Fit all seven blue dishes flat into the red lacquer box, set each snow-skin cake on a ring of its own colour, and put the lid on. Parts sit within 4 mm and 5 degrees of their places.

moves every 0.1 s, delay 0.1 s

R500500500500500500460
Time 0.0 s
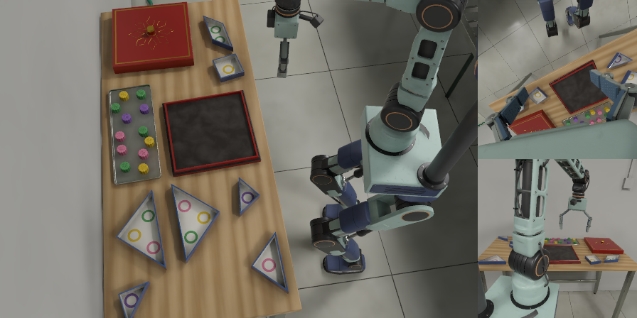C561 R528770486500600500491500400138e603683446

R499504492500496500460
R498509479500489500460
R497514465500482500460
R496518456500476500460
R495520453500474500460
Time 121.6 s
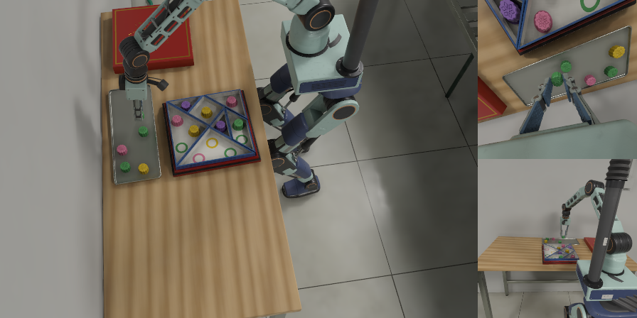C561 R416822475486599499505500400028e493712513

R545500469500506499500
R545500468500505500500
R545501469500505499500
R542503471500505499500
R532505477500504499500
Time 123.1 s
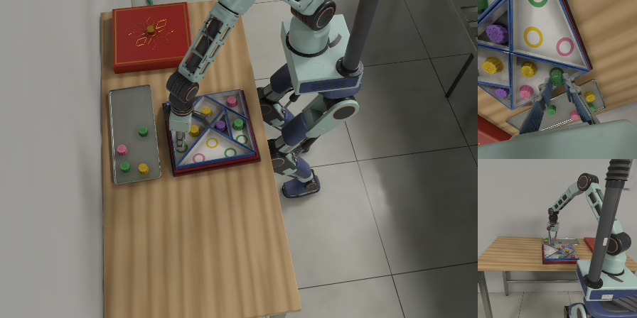C561 R448828452487599501491500400028e509705499

R500510500
R500505500500500500508
hold
R500500500
hold
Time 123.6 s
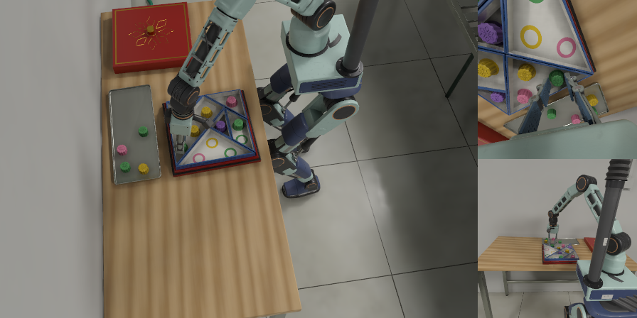C561 R448831452486599501491500400036e507707498

R500498500
R500490500
R496482500
R479483500
R459489499500500500505
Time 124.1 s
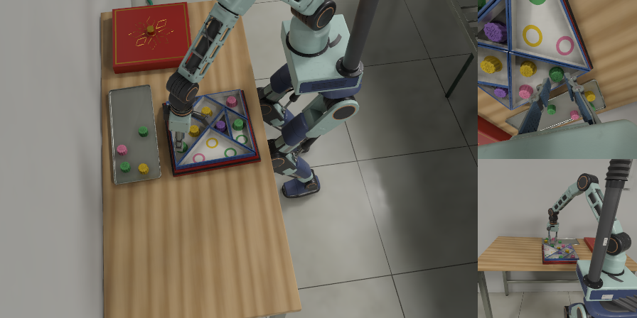C561 R447826452486599501491500400036e509705499

R449496500
R447498499
R447500499
R448501499
R450502500
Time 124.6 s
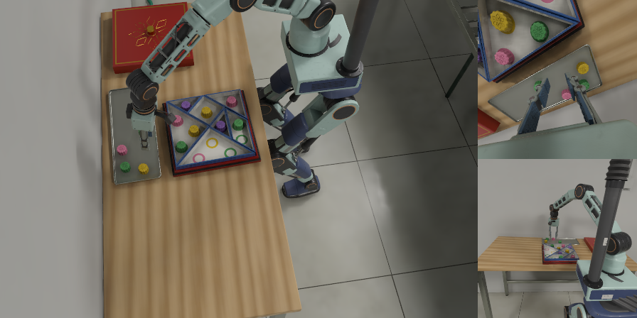C561 R419824452487599502491501400041e495718498

R454503499
R463505499
R476506499
R488503499
hold
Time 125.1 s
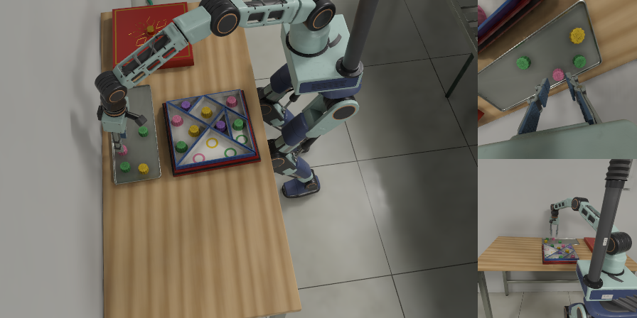C561 R400826452487599502491500400041e482737496

hold
R500500500
R500502500
R499509500
R498516499
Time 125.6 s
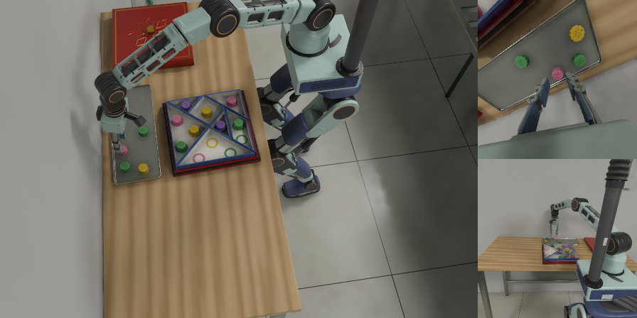C561 R400827452486599501491500400041e482738496

R498519499
R499516500
R500511500
R500505500
hold
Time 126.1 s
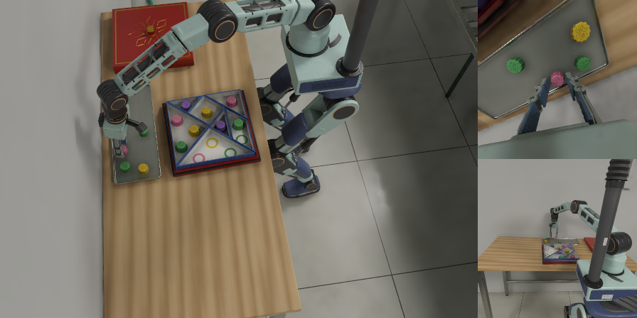C561 R399835451486599501491500400041e481743495

hold
hold
R500500500500500500486
hold
hold
hold
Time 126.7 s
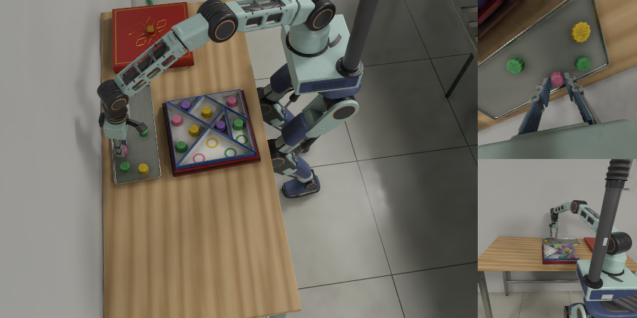C561 R399835451486599501491500400031e481742495

hold
hold
R500493500
R500480500
R505472499500505500500
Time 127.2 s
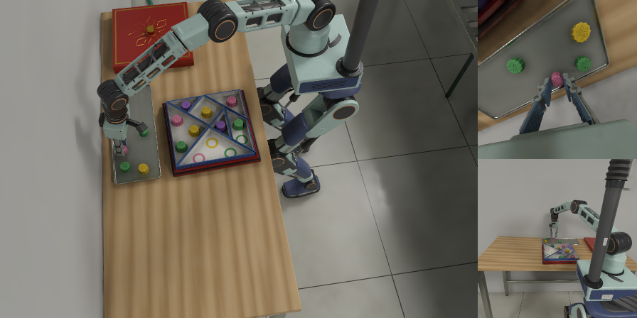C561 R399834451486599501491500400028e481742495

R513474498500513500500
R524481496500517500500
R534487495500518500500
R540491494500519499500
R541496493500519499500
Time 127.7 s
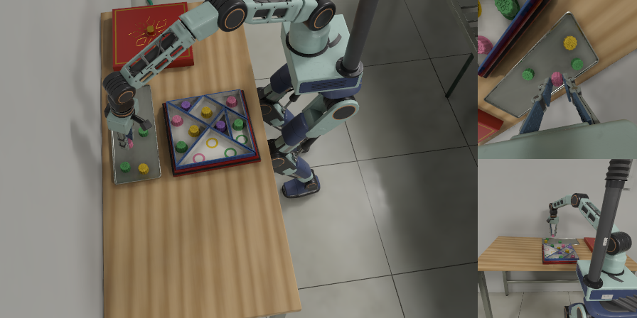C561 R409823450486599504469500405028e489729494

R542499493501519499500
R542500493501519499500
R541500494500519499500
R540500494500518499500
R542500494500519499500e521485496
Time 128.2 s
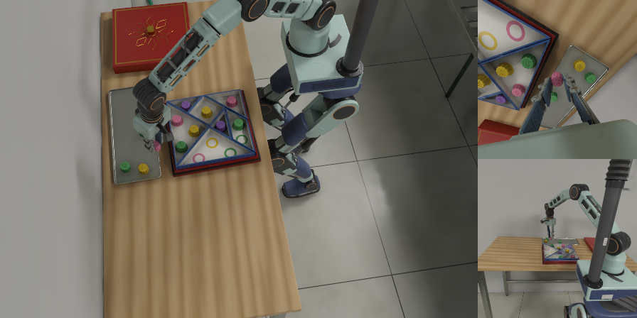C561 R431822446489599508437500422028e502717490

R541500493500519500500e521487496
R542501494501518499500
R541502493501518499500
R537503494500517499500
R529505496500514500500
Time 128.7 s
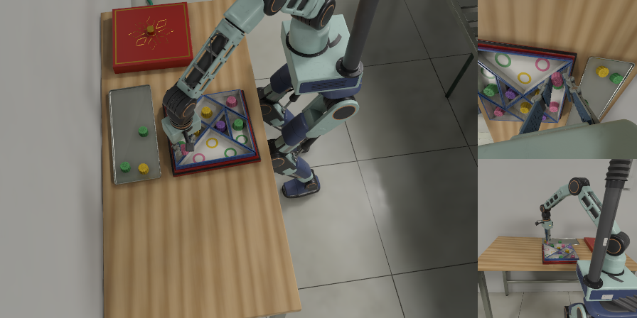C561 R454822442493599512414500448028e514710487

R518505497500509500500
R508503498501504499500
hold
hold
hold
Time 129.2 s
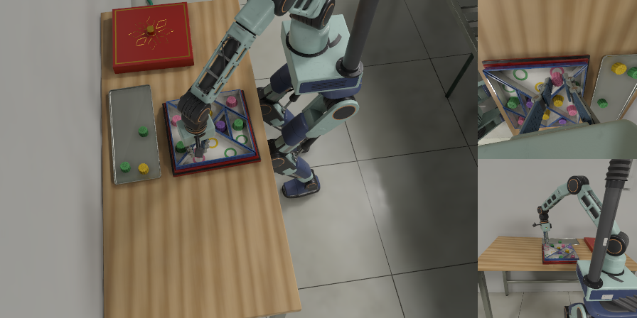C561 R462824441495599513408500461028e519709485

R500507501
R500514501
R500517501
R500515500
R500510500
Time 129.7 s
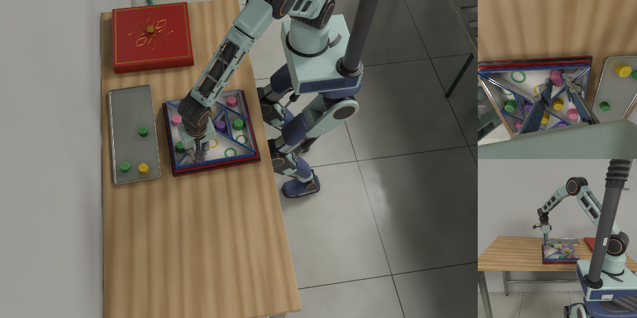C561 R462828441495599513408500461028e517711484

R500504500500500501510
hold
hold
hold
R500498500
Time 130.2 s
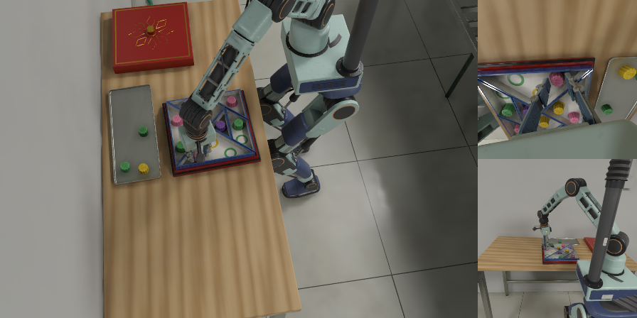C561 R462831441494599513408500461038e517712483

R499490500
R496483499499499499500
R480483496498494499500
R462490494497489498503
R453497492497486498500
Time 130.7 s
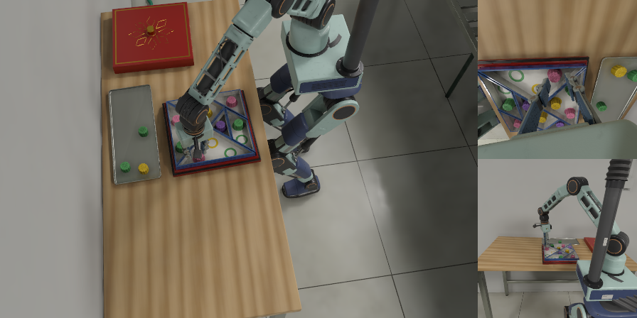C561 R459825440494599512409500458038e516710485

R451499491496486498500
R451500491496486498500
R451501492496486498500
R454502492496487498500
R458503492496488498500
